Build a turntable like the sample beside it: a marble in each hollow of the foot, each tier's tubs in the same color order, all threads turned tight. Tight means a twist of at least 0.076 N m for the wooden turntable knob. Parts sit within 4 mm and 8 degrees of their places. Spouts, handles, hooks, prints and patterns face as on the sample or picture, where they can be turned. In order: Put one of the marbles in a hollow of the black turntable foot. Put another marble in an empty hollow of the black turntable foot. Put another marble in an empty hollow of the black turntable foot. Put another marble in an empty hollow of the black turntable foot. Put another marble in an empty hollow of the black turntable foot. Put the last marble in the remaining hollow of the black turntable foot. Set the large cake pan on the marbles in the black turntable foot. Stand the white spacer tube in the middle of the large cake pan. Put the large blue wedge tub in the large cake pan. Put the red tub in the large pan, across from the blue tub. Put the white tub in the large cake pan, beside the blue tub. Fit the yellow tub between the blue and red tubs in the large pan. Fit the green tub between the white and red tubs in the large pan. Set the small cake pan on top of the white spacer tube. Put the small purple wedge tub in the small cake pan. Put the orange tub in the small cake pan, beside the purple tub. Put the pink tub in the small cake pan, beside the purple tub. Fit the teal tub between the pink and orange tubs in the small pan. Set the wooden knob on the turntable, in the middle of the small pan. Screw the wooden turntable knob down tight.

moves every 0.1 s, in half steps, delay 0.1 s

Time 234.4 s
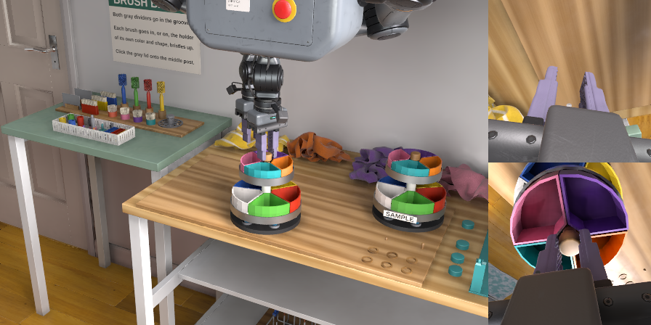C524 R518660615501600500593499537024e586568609 L509674682500600500419500441029e451561668

R501506502501560502500
R500506500500522500500
hold
hold
R500506500500502500511
hold
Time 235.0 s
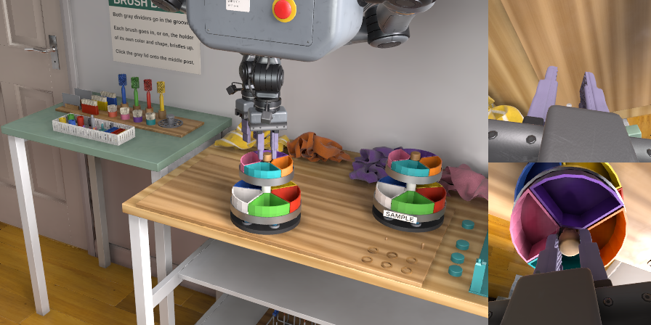C524 R518660615501600500599499512024e586571608 L509674682500600500419500441029e451561668

hold
hold
R500504500
hold
R501500502500492500500
R501500502500454500500
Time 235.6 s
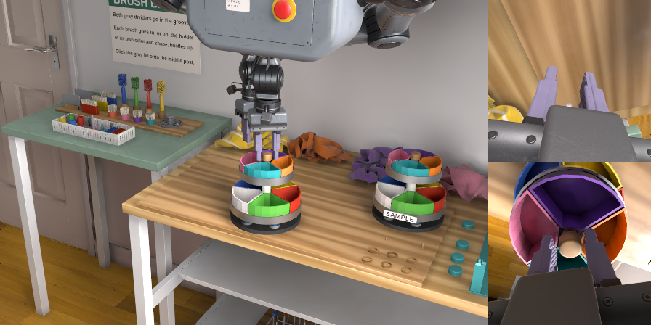C524 R518660615501600500599499512035e586571608 L509674682500600500419500441029e451561668

R500500500501416502500e497472514
R500498500501398502500
R500498500500394500500
R500500500500394500500e487462516
R500500500500394500500
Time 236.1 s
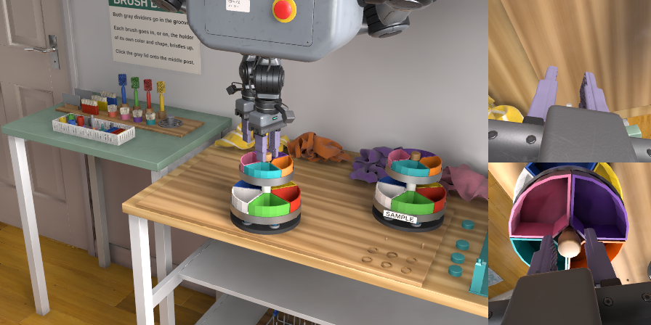C524 R518660615501600501557499582035e585562612 L509674682500600500419500441029e451561668

R500500500500394500500e494482507
R499500498500394500500e498498501
R500500500500396500500e502502499
R501500502500396500500e502502499
R500500500500394500500e500500500
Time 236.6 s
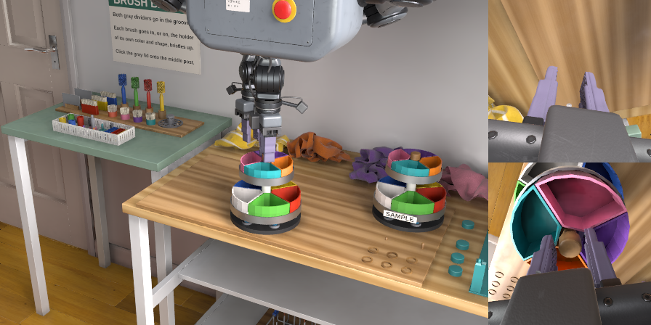C524 R518660615500600501469499595035e584559613 L509674682500600500419500441029e451561668

R499500498500394500500e500502500
R500500500500394500500e500500500
R502500499500394500500e500498500
R501500502500394500500e500500500
R500500500500394500500e498498501
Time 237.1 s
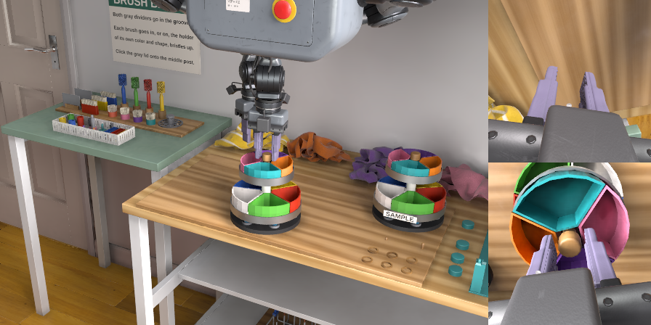C524 R518660615500600500403499524035e584559613 L509674682500600500419500441029e451561668

R500500500500394500500e500502500
R500500500500394500500e500500500
R500500500500394500500e500500500
R500498500500394500500e502502499
R500500500500394500500e500498500
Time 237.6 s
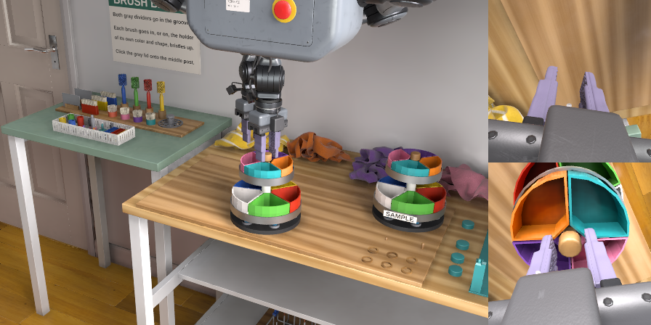C524 R518660615500600500429500430035e584559613 L509674682500600500419500441029e451561668

R500500500500394500500e500500500
R500500500500394500500e498498501
R499500498500394500500e500500500
R500500500500394500500e502502499
R500500500500394500500e501496502
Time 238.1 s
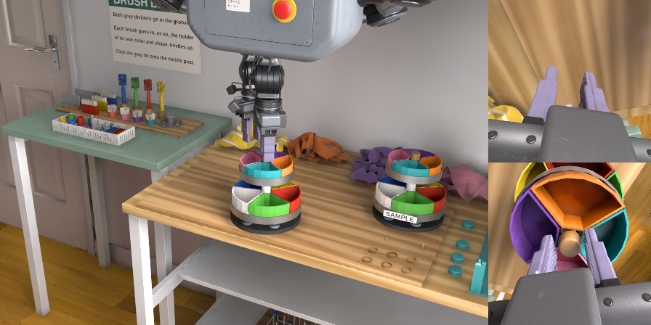C524 R518660615500600500533500405035e584559613 L509674682500600500419500441029e451561668

R500500500500394500500
R500500500500402500500
R500500500500440500500
R500500500500480500500
hold
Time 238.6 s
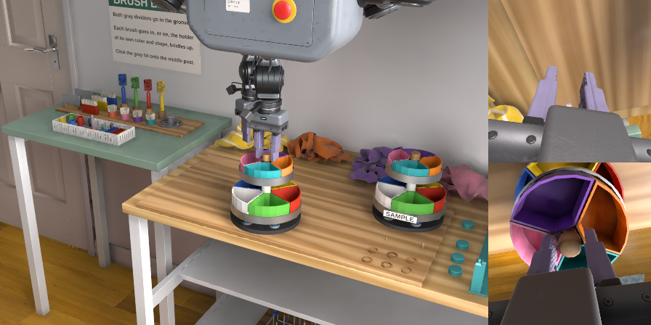C524 R518660615500600500589500455035e581554615 L509674682500600500419500441029e451561668

R500500500500500500487
hold
hold
hold
hold
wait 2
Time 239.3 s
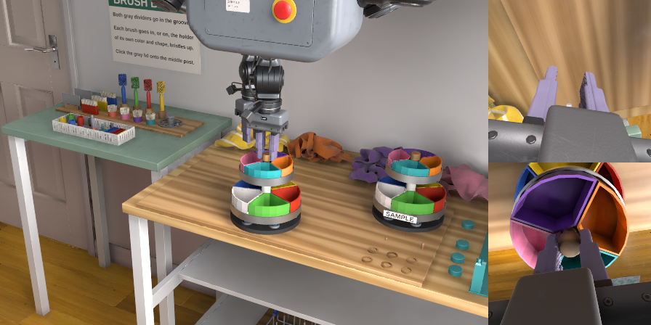C524 R518660615500600500590500456025e581554615 L509674682500600500419500441029e451561668

hold
R500500500500546500500
R500500500500592500500
R500500500501604502500
R500500500501606502500
R500500500500606500500
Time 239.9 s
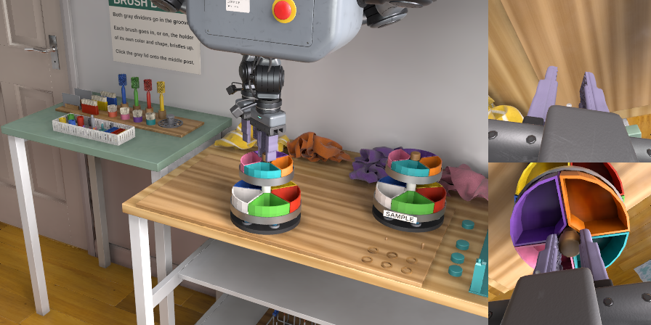C524 R518660615500600500535500406025e585562612 L509674682500600500419500441029e451561668

R500500500500606500500
R500500500500606500500e509520490
R500500500500606500500e506512493
R500500500500606500500e504502498
R500500500500606500500e503498501
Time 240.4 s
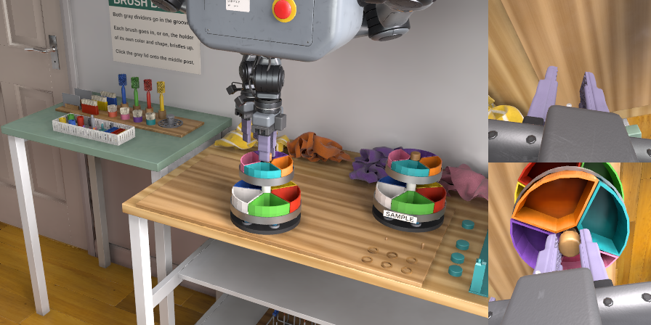C524 R518660615500600500447500415025e586567610 L509674682500600500419500441029e451561668

R500500500500606500500e501496502
R500500500500606500500e504502498
R500500500500606500500e502502499
R500500500500606500500e501496502
R500500500500604500500e502500499
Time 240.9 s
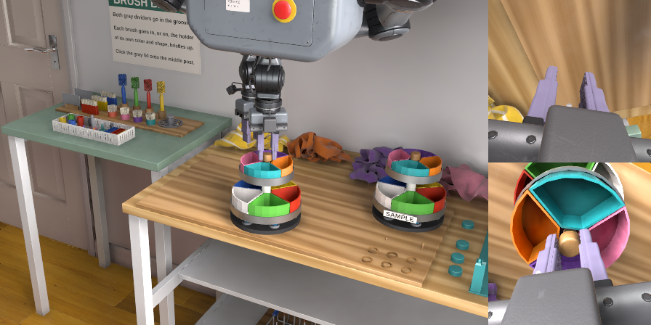C524 R518660615500600500401500511025e586567610 L509674682500600500419500441029e451561668

R500500500500604500500e502502499
R500500500500606500500e502504499
R500500500500606500500e499496503
R500500500500606500500
R500500500500606500500e499502498
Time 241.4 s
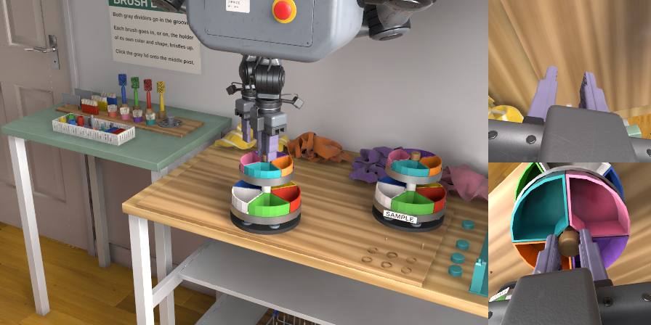C524 R518660615500600500448500585025e586567610 L509674682500600500419500441029e451561668

R500500500500606500500e499494503
R500500500500606500500e499494503
R500500500500606500500e499496503
R500500500500606500500e500500500
R500500500500606500500e499502498
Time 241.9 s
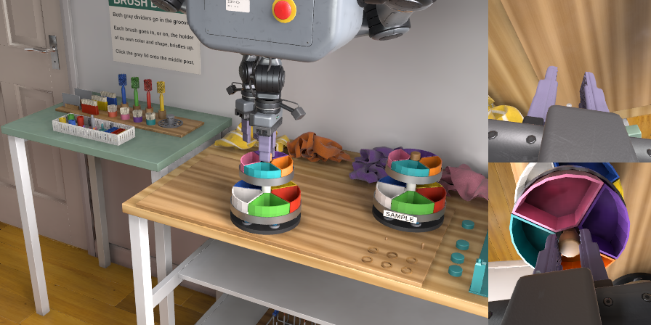C524 R518660615500600500545500589025e586567610 L509674682500600500419500441029e451561668

R500500500500606500500e501504497
R500500500500606500500
R500500500500598500500
R500500500500560500500
R500500500500520500500
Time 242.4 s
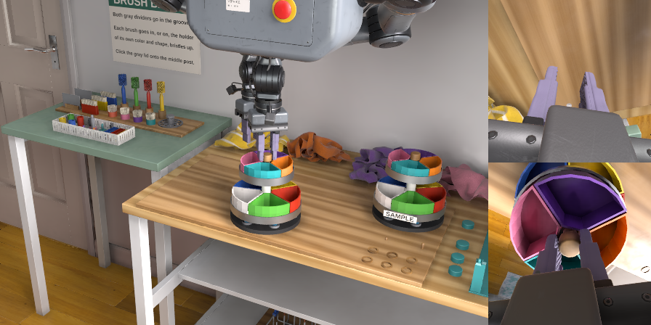C524 R518660615500600500599500515025e587571608 L509674682500600500419500441029e451561668

hold
R500500500500500500500
hold
R500500500500500500511
hold
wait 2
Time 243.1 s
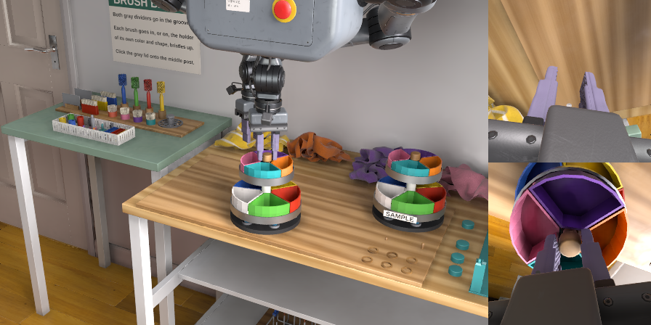C524 R518660615500600500599500511034e587572607 L509674682500600500419500441029e451561668

R500500500500492500500
R500500500500454500500e498480510
R500500500500416500500
R500498500500400500500
R500498500500396500500
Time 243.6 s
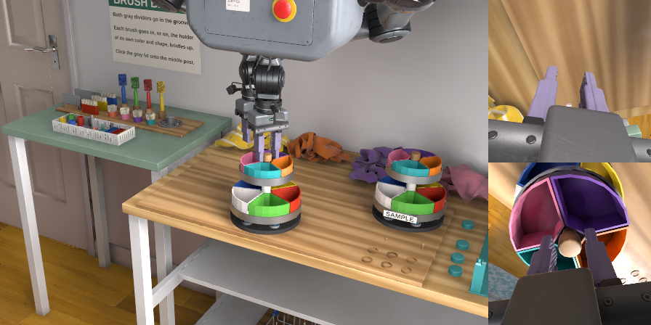C524 R518660615500600500580500561036e586566610 L509674682500600500419500441029e451561668

R500500500500396500500e488460518
R500500500500396500500
R500500500500394500500e490478508
R500500500500396500500e495490504
R500500500500396500500e500502500
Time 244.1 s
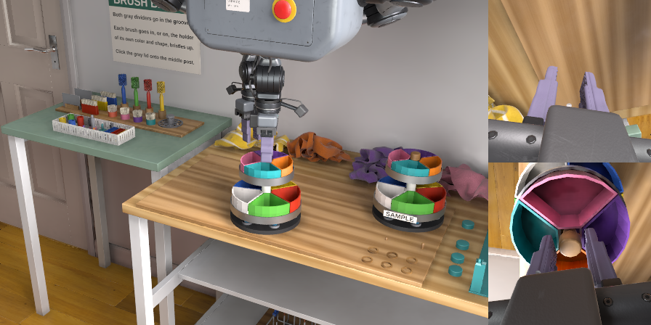C524 R518660615500600500501500600036e584559613 L509674682500600500419500441029e451561668

R500500500500396500500e502502499
R500500500500396500500e502500499
R501500502500394500500e502502499
R500500500500396500500e498498501
R500500500500396500500e500500500
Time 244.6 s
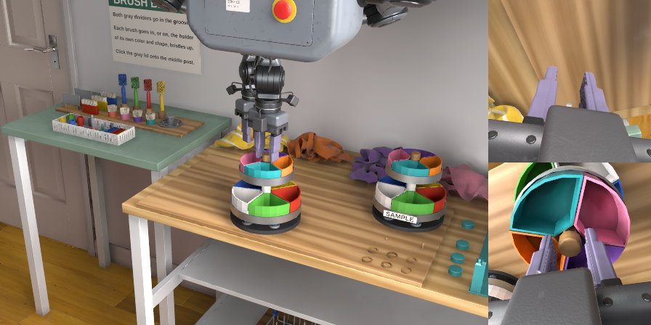C524 R518660615500600500416500554036e584559613 L509674682500600500419500441029e451561668

R500500500500396500500e500500500
R500500500500396500500e500500500
R500500500500394500500e502502499
R500500500500394500500e500498500
R500500500500396500500e502502499
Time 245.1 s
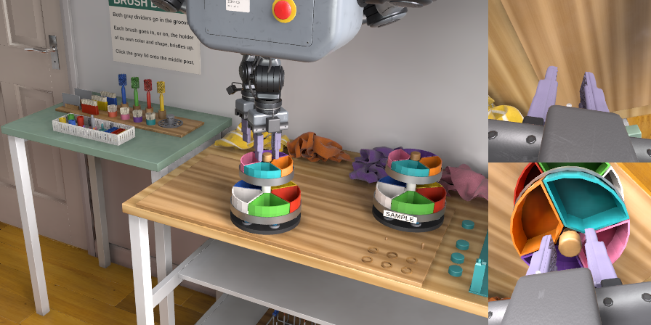C524 R518660615500600500414500449036e584559613 L509674682500600500419500441029e451561668

R500500500501396502500e502502499
R500500500501396502500e502502499
R500500500500396500500e500500500
R500500500500394500500e498498501
R500500500500394500500e500500500
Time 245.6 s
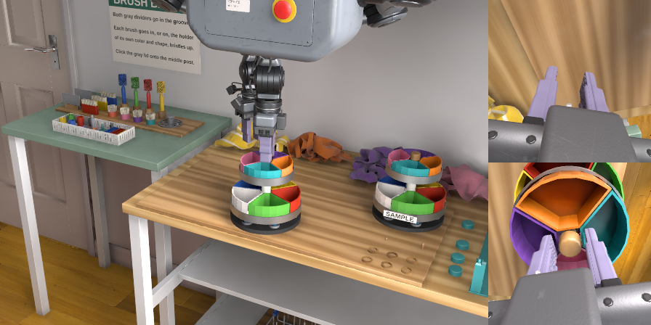C524 R518660615500600500497500400036e584559613 L509674682500600500419500441029e451561668

R500500500500396500500e498498501
R500500500500404500500e502502499
R500498500500440500500
R500500500500480500500
R500500500500496500500
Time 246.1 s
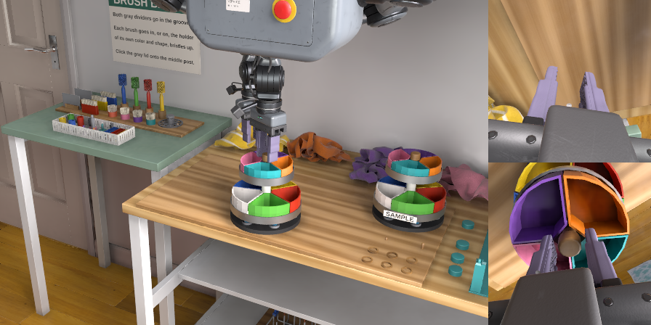C524 R518660615500600500560500420036e584559613 L509674682500600500419500441029e451561668

R500500500500500500486
hold
hold
hold
hold
hold
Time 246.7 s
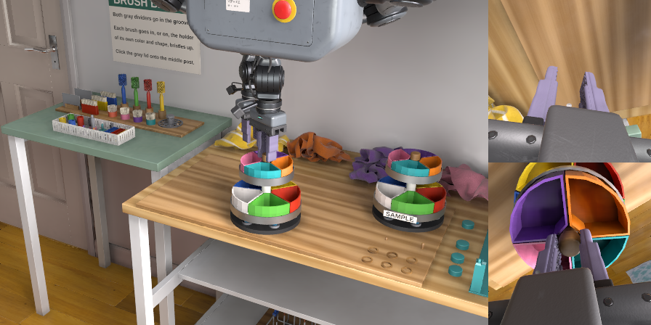C524 R518660615500600500560500420025e584559613 L509674682500600500419500441029e451561668

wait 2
R500502500500546500500
R500502500500590500500
R500502500500604500500
R500502500500606500500
R500502500500608500500e507522491
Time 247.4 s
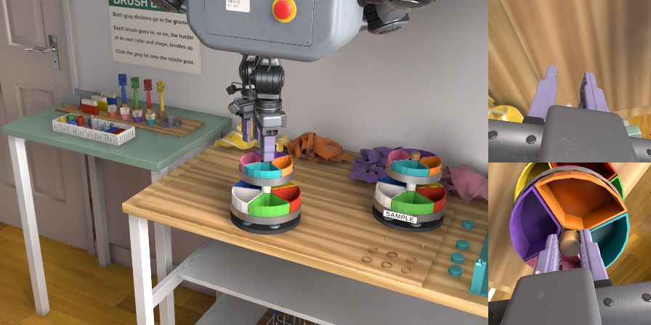C524 R518660615500600500510500401024e585564611 L509674682500600500419500441029e451561668

R500502500500606500500e505510496
R500502500500606500500e502502499
R500502500500606500500e501504497
R500502500500606500500e499502498
R500502500500606500500e498498501
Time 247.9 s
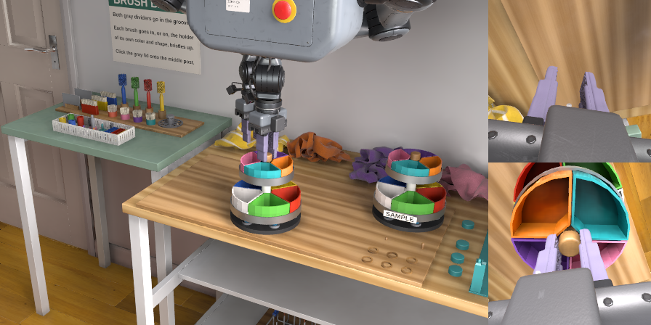C524 R518660615500600500420500440024e586567609 L509674682500600500419500441029e451561668

R500502500500606500500e500502500
R500502500500606500500e500502500
R500502500500606500500e499504498
R500502500500604500500e498498501
R500502500500606500500e498498501
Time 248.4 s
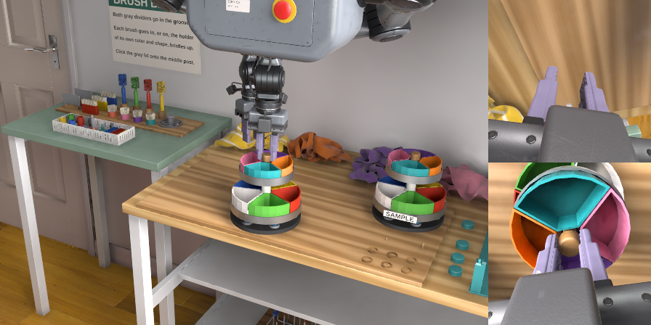C524 R518660615500600500411500546024e586567609 L509674682500600500419500441029e451561668

R500502500500606500500e498498501
R500502500500606500500e499504498
R500502500500606500500e499504498
R500502500500606500500e498498501
R500502500500606500500e500502500
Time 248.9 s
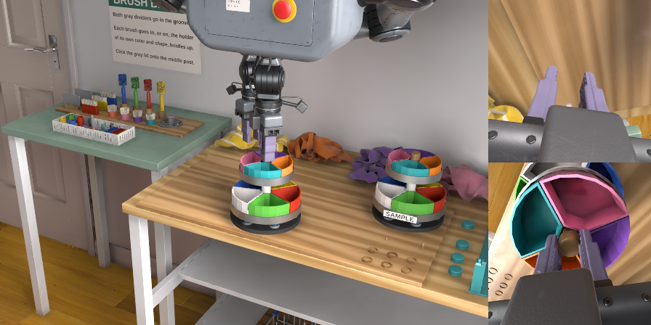C524 R518661615500600500482500598024e586567609 L509674682500600500419500441029e451561668

R500502500500606500500e500502500
R500502500500606500500e501504497
R500502500500604500500e498498501
R500502500500598500500e500502500
R500502500500560500500
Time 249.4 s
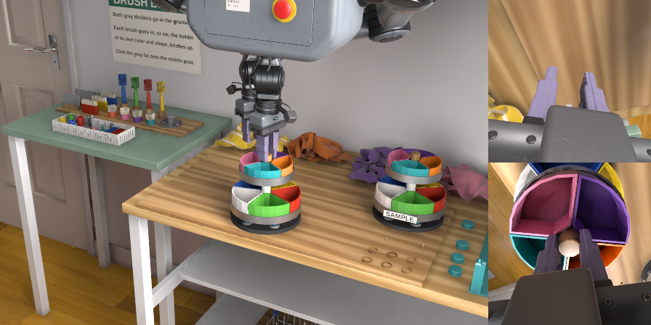C524 R518661615500600500580500560024e586568609 L509674682500600500419500441029e451561668

R500502500500520500500
R500502500500504500500
hold
hold
R500502500500498500511
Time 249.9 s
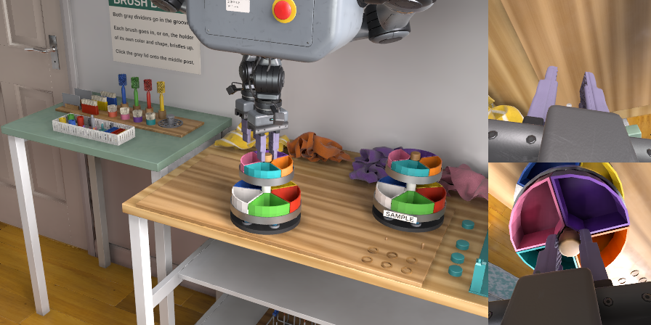C524 R518661615500600500590500544024e586568609 L509674682500600500419500441029e451561668

hold
hold
hold
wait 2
R500500500500492500500
R500500500500456500500
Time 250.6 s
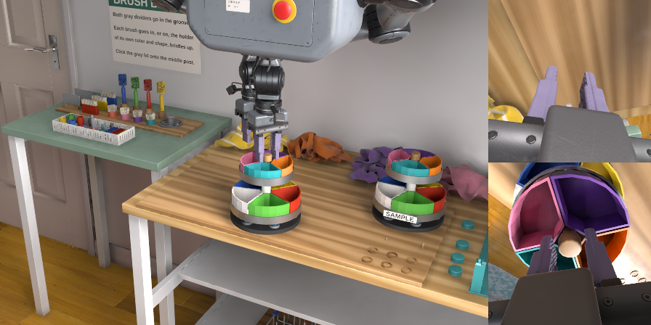C524 R518661615500600500590500545035e586568609 L509674682500600500419500441029e451561668

R500500500500416500500
R500500500500398500500e489462515
R500500500500396500500
R500498500500396500500
R500498500500396500500e496488506
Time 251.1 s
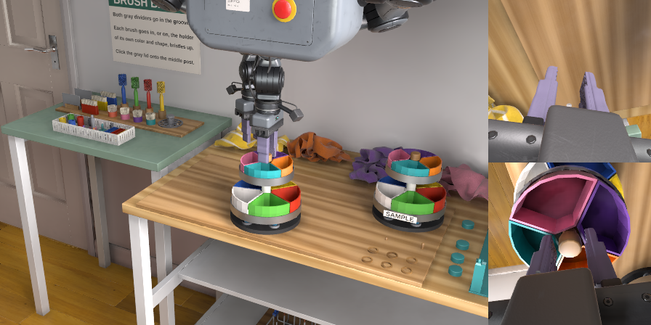C524 R518661615500600500527500596035e584559613 L509674682500600500419500441029e451561668

R500500500500396500500e502502499
R500500500500398500500e500500500
R500500500500398500500e502502499
R500500500500396500500e500500500
R500500500500396500500e500500500
